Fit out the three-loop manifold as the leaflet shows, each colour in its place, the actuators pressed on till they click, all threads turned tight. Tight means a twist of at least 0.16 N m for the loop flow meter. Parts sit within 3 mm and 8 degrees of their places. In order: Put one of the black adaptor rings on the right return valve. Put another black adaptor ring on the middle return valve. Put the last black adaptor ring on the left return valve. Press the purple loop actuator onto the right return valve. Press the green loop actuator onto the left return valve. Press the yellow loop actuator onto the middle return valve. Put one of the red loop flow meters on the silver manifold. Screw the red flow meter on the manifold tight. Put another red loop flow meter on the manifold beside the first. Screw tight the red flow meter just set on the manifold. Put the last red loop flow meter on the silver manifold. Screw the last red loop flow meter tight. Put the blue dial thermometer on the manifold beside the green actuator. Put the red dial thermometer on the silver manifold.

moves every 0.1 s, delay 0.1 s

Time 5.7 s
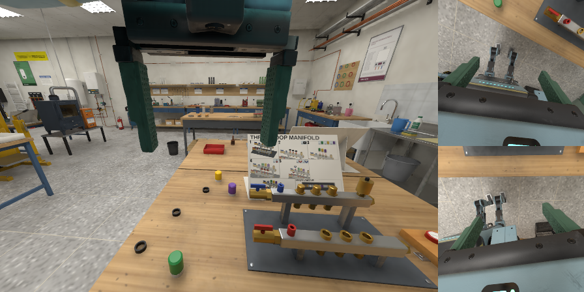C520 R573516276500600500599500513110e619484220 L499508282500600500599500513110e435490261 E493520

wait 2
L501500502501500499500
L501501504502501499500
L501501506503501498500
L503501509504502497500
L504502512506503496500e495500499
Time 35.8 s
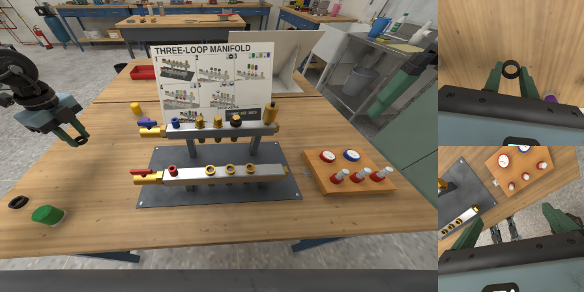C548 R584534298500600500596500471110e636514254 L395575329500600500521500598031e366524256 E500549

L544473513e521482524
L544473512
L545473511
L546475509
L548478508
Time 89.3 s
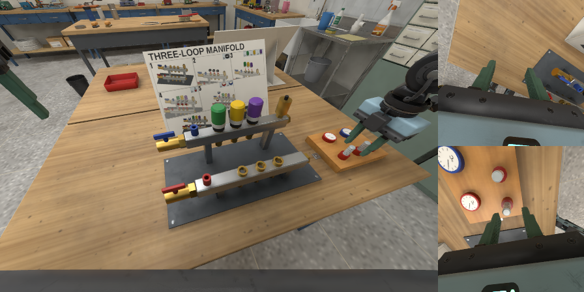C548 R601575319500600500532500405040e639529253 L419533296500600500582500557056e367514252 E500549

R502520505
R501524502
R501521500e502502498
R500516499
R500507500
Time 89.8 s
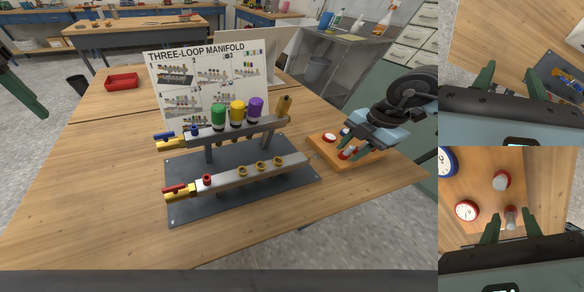C548 R602585321500600500532499405040e639531254 L419533296500600500582500557056e367514252 E500549

hold
R500500500
hold
R500500500500500500460
hold
hold
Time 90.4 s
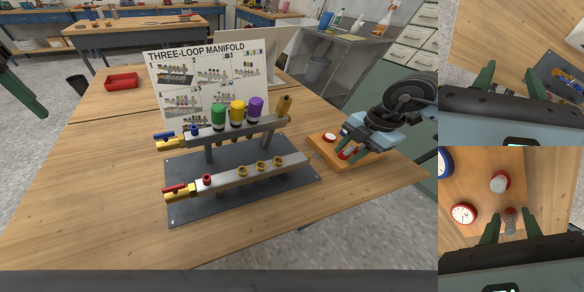C548 R602587321500600500532500405039e639531254 L419533296500600500582500557056e367514252 E500549

hold
R499498500
R499488500
R495477499500497500500
R482471495500483500500
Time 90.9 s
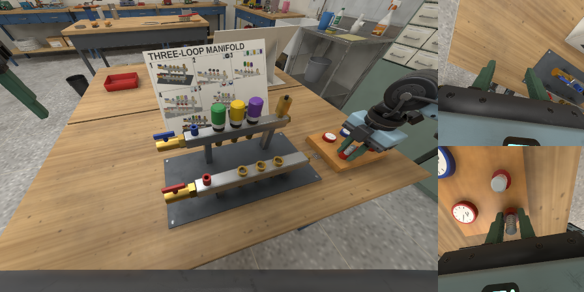C548 R602585321500600500532500405025e639531254 L419533296500600500582500557056e367514252 E500549

R468470492500469500500
R460473490500462500500
R456476488500461501500e489489516
R454479487500461501500e487488518
R454480488500461500500e485488520
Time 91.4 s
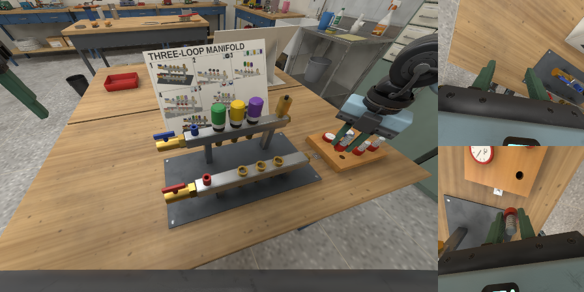C548 R585570317500600500577500436025e635526259 L419533296500600500582500557056e367514252 E500549

R454483488500461500500e482489522
R453485487499462500500e479490524
R452487487500461500500e477489524
R452489487500461501500e474489524
R451492487500462501500
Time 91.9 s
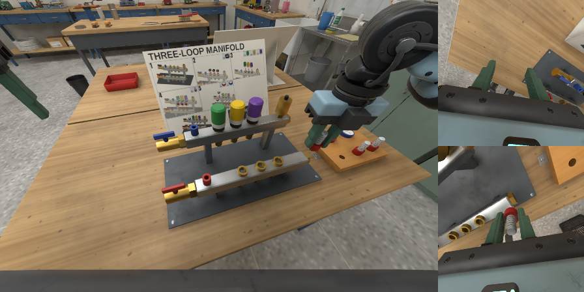C548 R559561310501600500600499506025e624519272 L419533296500600500582500557056e367514252 E500549

R451495487500462500500
R450497487500461500500
R451499487500461501500e462496524
R452501487500462501500e462496521
R455503487500464501500
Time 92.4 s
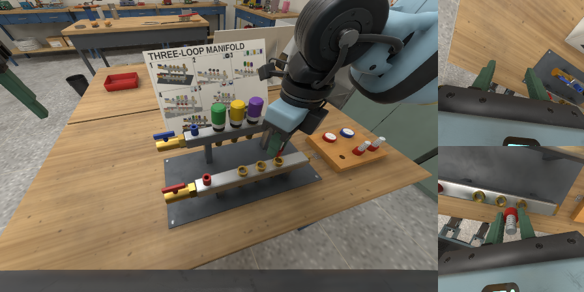C548 R532558302501600500569500573025e606516286 L419533296500600500582500557056e367514252 E500549

R465506490500477501500
R477506494
R489504497
hold
hold
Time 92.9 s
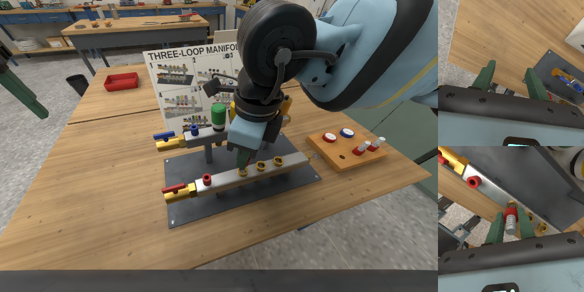C548 R515561298500600500540500592025e591517293 L419533296500600500582500557056e367514252 E500549

hold
R503503500
R504505501
R503505501
R501505500
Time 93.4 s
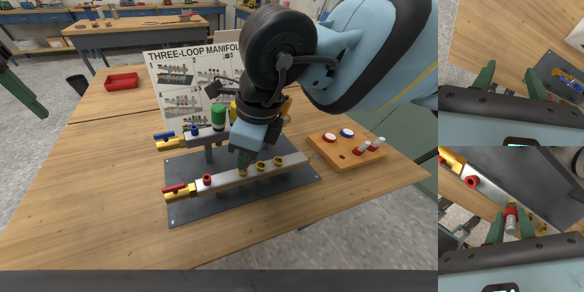C548 R516562298500600500540500592025e592518292 L419533296500600500582500557056e367514252 E500549

R500507500
R500508500
R500508500
R500508500
R500507499
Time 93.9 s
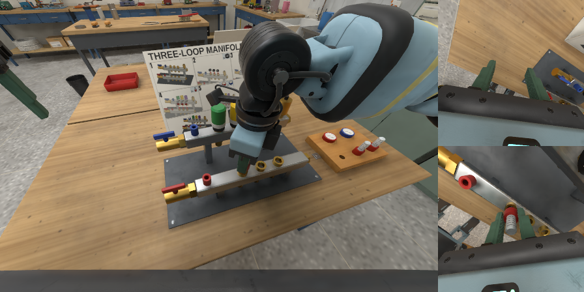C548 R516566298500600500540500592025e593520293 L419533296500600500582500557056e367514252 E500549

R500506500
R501504500
hold
hold
R501503500499522499504e499494499
R501503500499544499500
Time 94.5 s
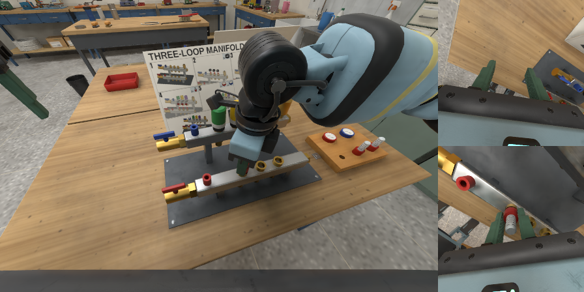C548 R516567298499600500540500592025e593521293 L419533296500600500582500557056e367514252 E500549

R501503500499551500500
R501502500499552500500e499492498
R501502500498553500500
R500502499498553500500e501490497
R500502499499552500500
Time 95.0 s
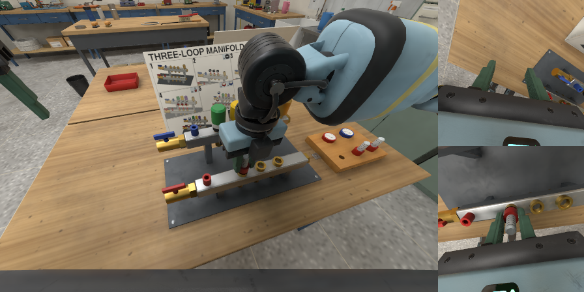C548 R516568298500600501597500524026e593517292 L419533296500600500582500557056e367514252 E500549

R500502499499552500500
R500502499498552500500e499490497
R500502499498553500500
R499502500499553500500
R499502500499552500500e499490497
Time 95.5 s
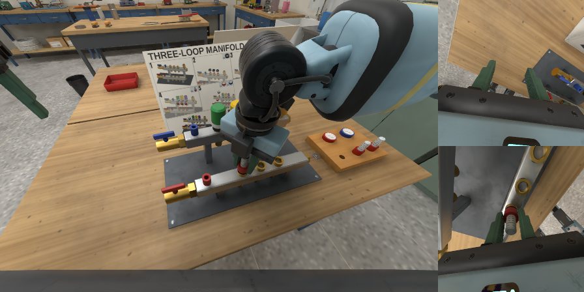C548 R516567298500600500573500432025e593510290 L419533296500600500582500557056e367514252 E500549

R499502500499552500500
R499502500499553500500e497487496
R499502500498553500500
R499502500498552500500
R499502500499552500500e496487495
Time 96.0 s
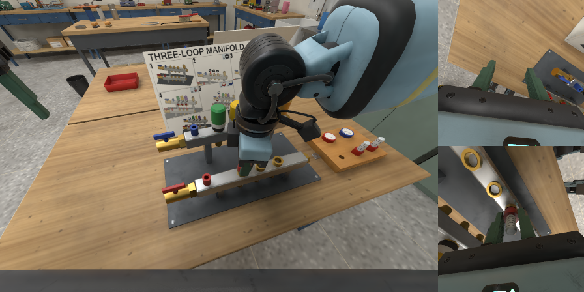C548 R516568298500600501483501401026e592504288 L419533296500600500582500557056e367514252 E500549

R499501501499552500500
R499502501499553500500
R499502501499553500500e495486494
R499502501499552500500
R499502501499553500500
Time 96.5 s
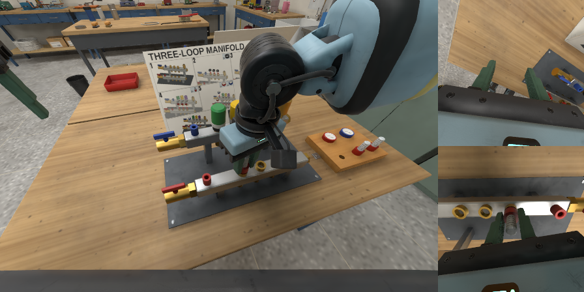C548 R516568298500600501408500460025e590497285 L419533296500600500582500557056e367514252 E500549

R500502501499552500500e494485493
R500502501499552500500
R500502501499552500500
R500502501499551500500e497495498
R500502501499551500500
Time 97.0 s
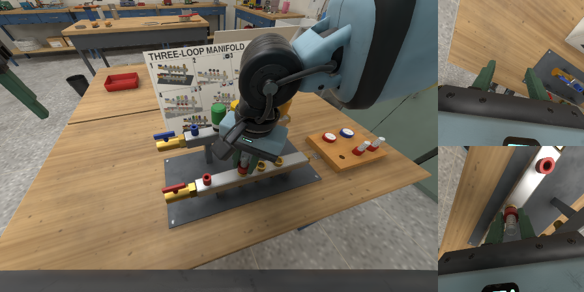C548 R516568298500600500416500554025e587489281 L419533296500600500582500557056e367514252 E500549

R500502501499550500500
R501502501499533499500
hold
R501502501499502500500
hold
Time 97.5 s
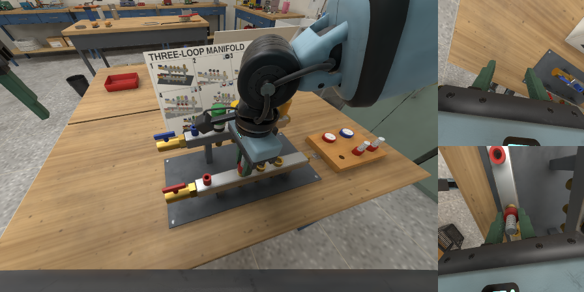C548 R516568298500600500468499595025e586486279 L419533296500600500582500557056e367514252 E500549

R501502501500500499510
hold
hold
hold
R500499499500498501500
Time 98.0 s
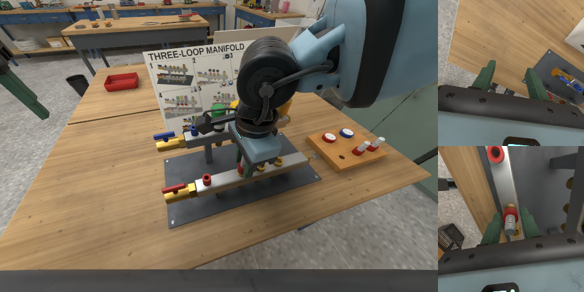C548 R516569298500600500468500595035e585486279 L419533296500600500582500557056e367514252 E500549

R499499499500481501500e512523512
R500500500500460500500e516536519
R501501502500451500500
R500500501501449500500
R500500499501448500500
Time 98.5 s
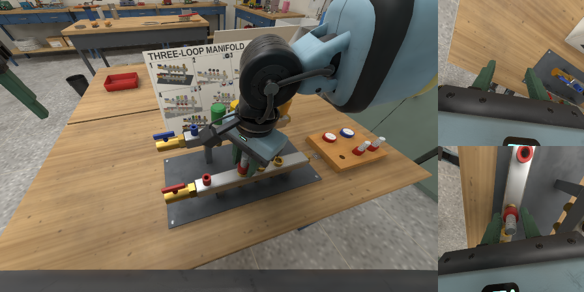C548 R516568298500600500427500568035e590496284 L419533296500600500582500557056e367514252 E500549

R500500499500448500500
R500500500500449501500
R500500501501449501500e503511504
R500500500501449500500
R499500499501449500500
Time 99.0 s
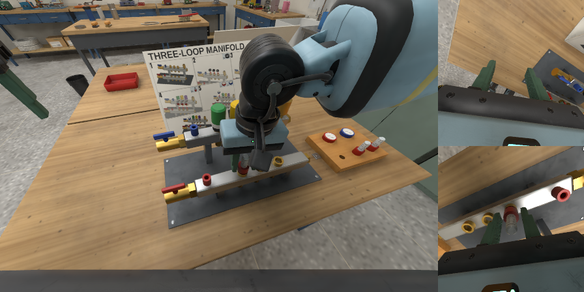C548 R516568298500600500403500477035e592504288 L419533296500600500582500557056e367514252 E500549

R500500500500449500500e501511504
R500501500500449500500
R500501500501449501500
R500500500501449501500e502508502
R500500500500449500500
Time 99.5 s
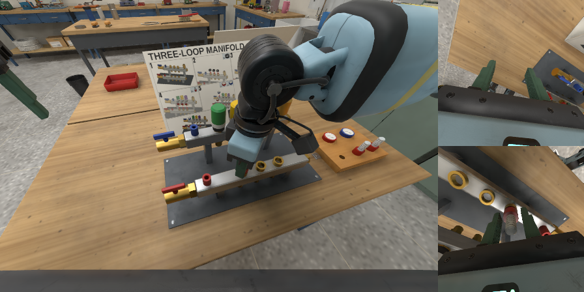C548 R516568298500600500465500406035e593511290 L419533296500600500582500557056e367514252 E500549

R500500500500448500500
R500500500501448500500
R500500500501449500500e501507502
R500500500500449500500e500503501
R500500500500449500500e499503501
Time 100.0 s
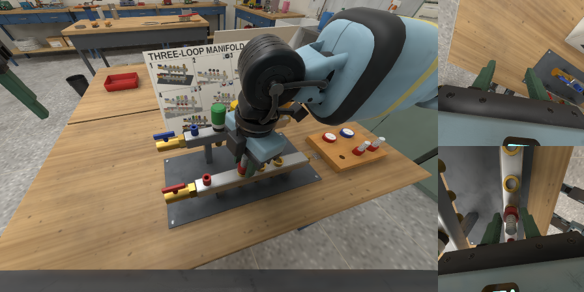C548 R516568298500600500559500419035e593516292 L419533296500600500582500557056e367514252 E500549

R500500500501449501500
R500500500501449501500e499508502
R500500500500449500500
R500500500500451500500
R500501500501468500500
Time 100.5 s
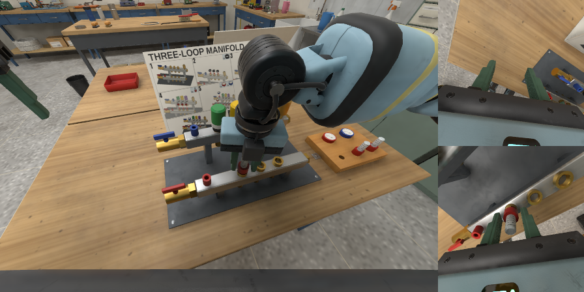C548 R516568298500600500600500503035e593519293 L419533296500600500582500557056e367514252 E500549

R500500500501488500500
R500500500500498500500e499495499
Re499495499
hold
R500500500500500500483
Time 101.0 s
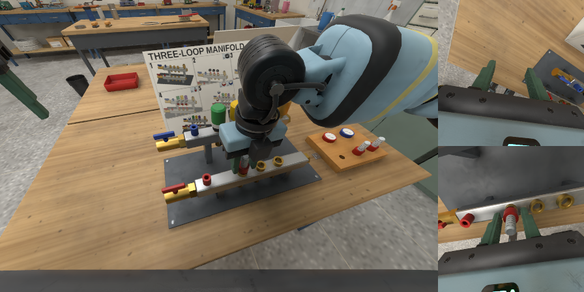C548 R516568298500600500595500532035e593520293 L419533296500600500582500557056e367514252 E500549

R500500500
hold
hold
R500500500500503500500
R500500500500520500493
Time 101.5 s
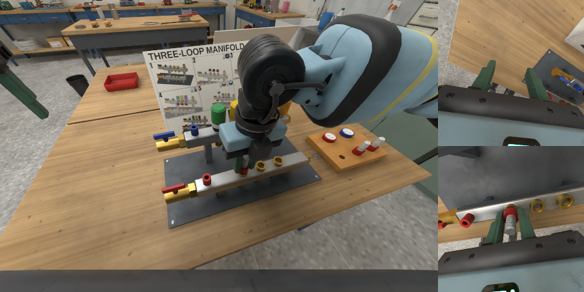C548 R516568298500600500595500532025e593520293 L419533296500600500582500557056e367514252 E500549

R500500500499540500500
R500500500499549500500
R500500500499551500500e500489497
R500500500499551500500
R500500500499552500500
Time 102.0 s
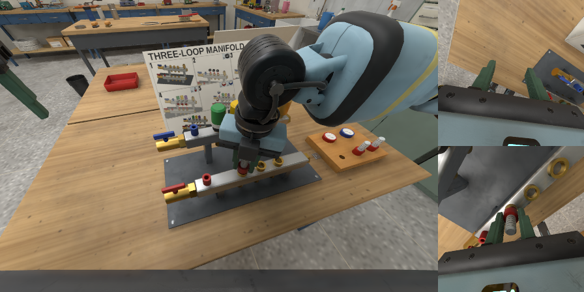C548 R516568298500600500593500463025e593517292 L419533296500600500582500557056e367514252 E500549

R500500500499552500500
R500500500499551500500e499489497
R500500500499552499500
R500500500498551499500
R500500500498551500500e499488496
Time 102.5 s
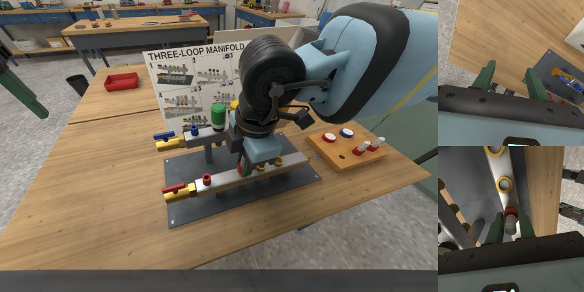C548 R516568298500600501520501402025e593511290 L419533296500600500582500557056e367514252 E500549

R500500500499552500500
R500500500499552500500
R500500500499551500500
R500500500499551500500e497488496
R500500500498551500500
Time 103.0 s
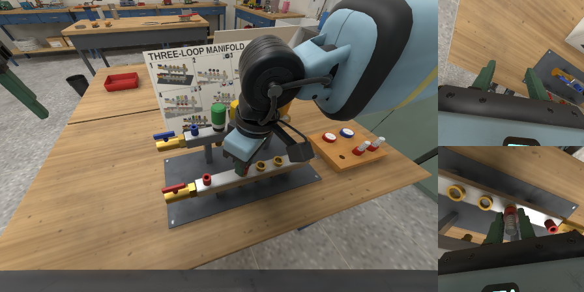C548 R516568298500600501430501429025e592505288 L419533296500600500582500557056e367514252 E500549

R500500501498552500500
R500500501499552500500e497488495
R500500501499551500500
R500500501499551500500e496485493
R500500501500552500500
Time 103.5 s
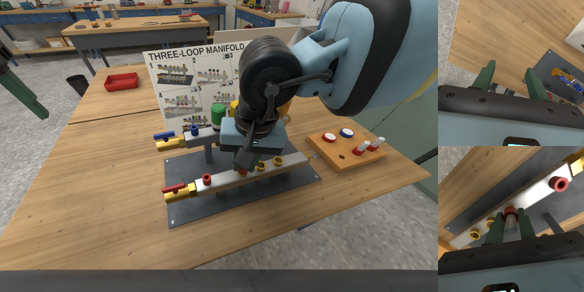C548 R516569298500600500402500518025e591499286 L419533296500600500582500557056e367514252 E500549

R500500501500552499500
R500500501499551499500
R500500500499548500500
R500500500500532500500
hold
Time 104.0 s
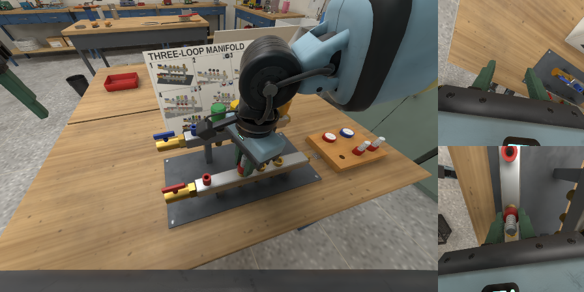C548 R516568298500600500460500592025e588491282 L419533296500600500582500557056e367514252 E500549

R500500500499502500500
hold
hold
R500500500500500500510
hold
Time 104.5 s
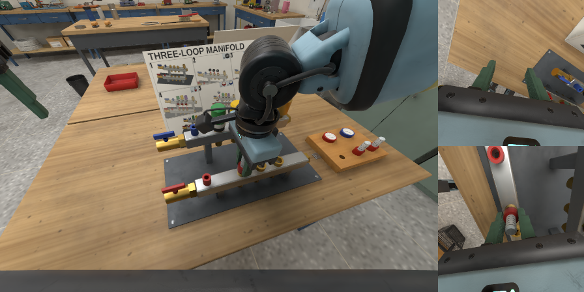C548 R516568298500600500469500595025e588490282 L419533296500600500582500557056e367514252 E500549

hold
hold
R500500500499497500500
R500500500500480500500
R500500500501460500500e507519510
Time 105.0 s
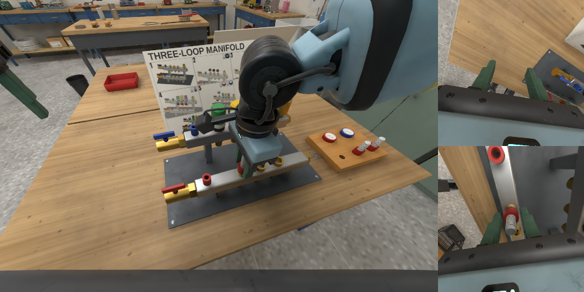C548 R516568298500600500468500595035e588490282 L419533296500600500582500557056e367514252 E500549

R500500500501451500500
R500501501500449500500
R500500500500449500500
R500500500501449500500
R500500500501449500500
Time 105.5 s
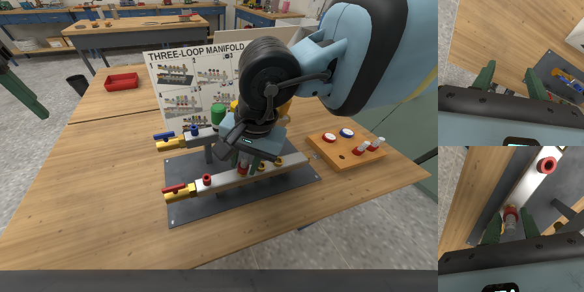C548 R516569298500600500406500535035e591500287 L419533296500600500582500557056e367514252 E500549

R500500500500449501500e504512504
R500500500500449501500
R500500500501449500500
R500501500501448500500e501511504
R500500500501449500500
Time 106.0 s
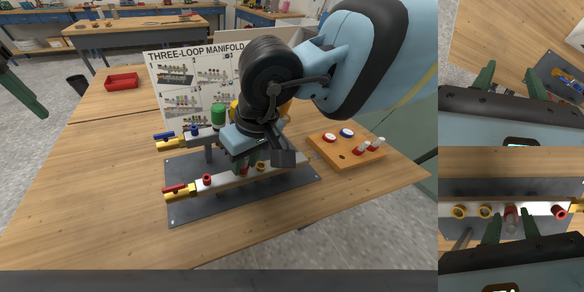C548 R516568298500600500419500442035e592508289 L419533296500600500582500557056e367514252 E500549

R500500500501449501500
R500500500500448500500e501509503
R500500500500449500500
R500500500501449500500
R500501500501449501500e501509502
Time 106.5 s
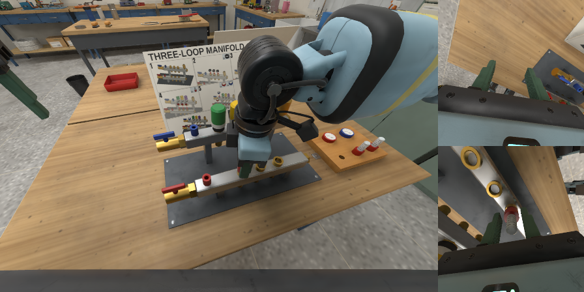C548 R516569298500600500503500400035e593513291 L419533296500600500582500557056e367514252 E500549

R500500500500448500500
R500500500500449500500e498502501
R500500500501449500500
R500500500501449501500
R500500500500449500500e499507502
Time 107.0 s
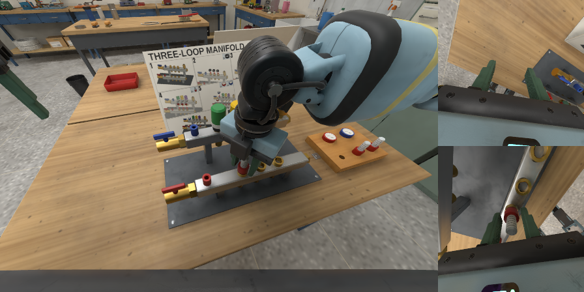C548 R516569298500600500585500447035e593517292 L419533296500600500582500557056e367514252 E500549

R500500500500449500500
R500500500501451500500
R500500500501469500500
R500500500500489500500
hold
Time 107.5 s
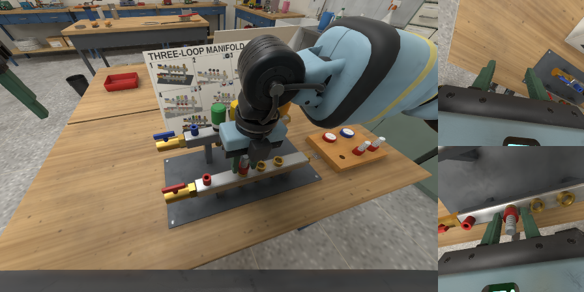C548 R516568298500600500596500529035e593521293 L419533296500600500582500557056e367514252 E500549

R500500500500500500500
R500500500500500500483
hold
hold
hold
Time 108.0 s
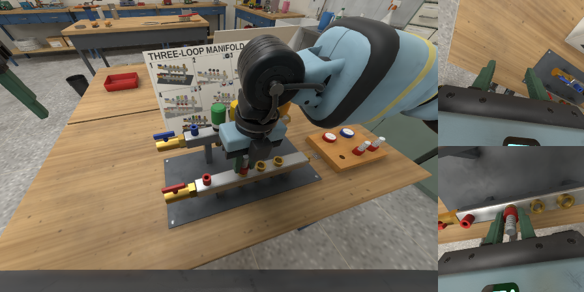C548 R516568298500600500595500531026e593521293 L419533296500600500582500557056e367514252 E500549

R500500500500503500500
R500500500500520500500e500495499
R500500500499539500500
R500500500499549500500e501489497
R500500500499551500500
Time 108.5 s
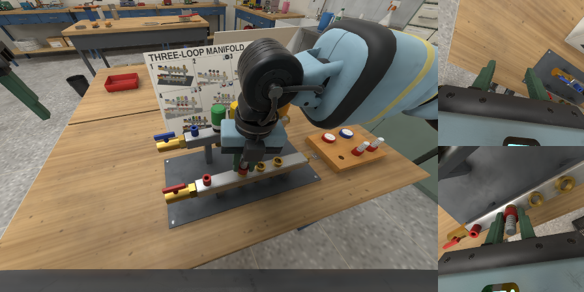C548 R516569298500600500600500491025e593520293 L419533296500600500582500557056e367514252 E500549

R500500500499552500500
R500500500499551499500
R500500500499551499500e498490498
R499500500499552500500
R499500500499551500500e499489497
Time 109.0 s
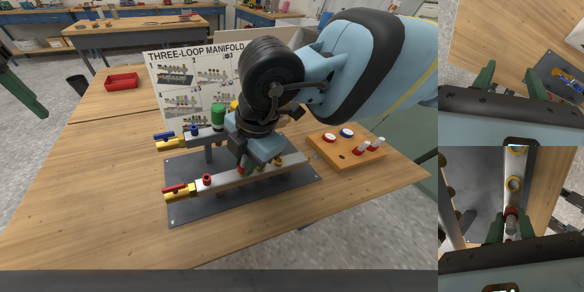C548 R516569298500600501548500412025e593515291 L419533296500600500582500557056e367514252 E500549

R499500500499551500500
R499500500499551500500
R499500500498551500500e498490497
R499500500498551500500
R499500501499552500500
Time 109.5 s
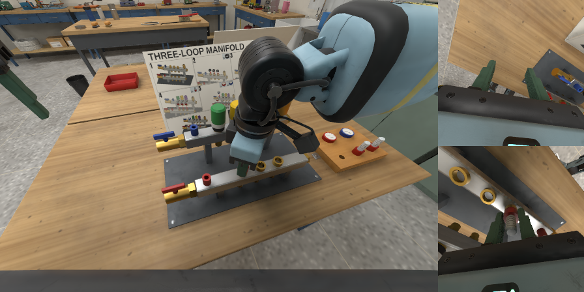C548 R516569298500600500454500411025e593509290 L419533296500600500582500557056e367514252 E500549

R499500501499551500500e498488496
R499500501499551500500
R499500501499551500500
R500500501499551500500e497488495
R500500501499551500500
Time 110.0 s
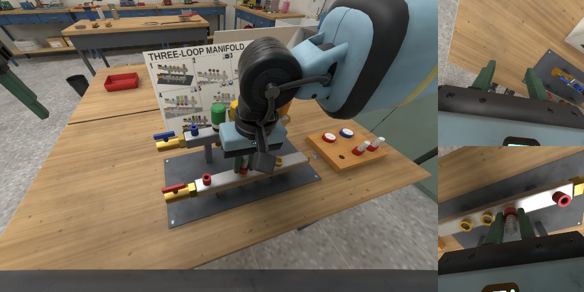C548 R516569298500600500401500489025e591503288 L419533296500600500582500557056e367514252 E500549

R500501501499551500500e496486494
R500501501499552500500
R500501501499552500500
R500501501499551500500
R500501501499548499500e493485493
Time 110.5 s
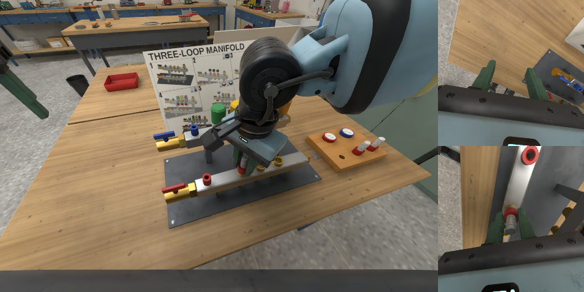C548 R516569298500600500435500576025e590495284 L419533296500600500582500557056e367514252 E500549

R500501501499532499500
R500500501500512499500
hold
hold
R501500501500499500510
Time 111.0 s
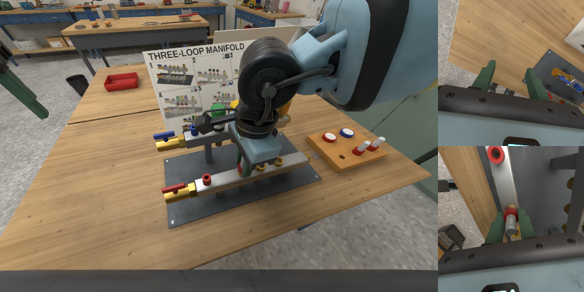C548 R516569298500600500469500595025e588490282 L419533296500600500582500557056e367514252 E500549

hold
R500501500
hold
R500500500500498500500
R500499500500481500500
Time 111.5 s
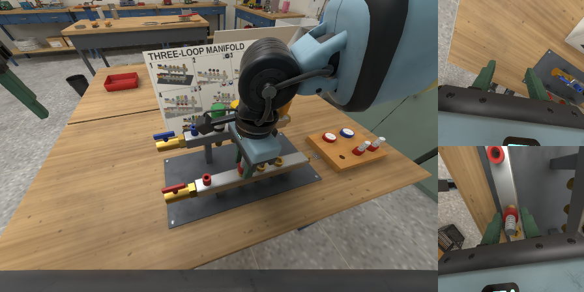C548 R516569298500600500468500595035e588491282 L419533296500600500582500557056e367514252 E500549

R500500500500460500500
R500500500500450500500
R500500500501449500500
R500500500501448501500e504512505
R500500500500449501500
